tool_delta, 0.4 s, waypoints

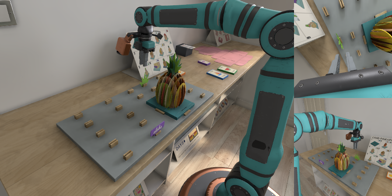R 3 353 897, 0 100 0, 63 0 -78, 20. Camera 520, 3 53 84, 100 -6 0

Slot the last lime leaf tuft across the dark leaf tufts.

R501495577500500480500
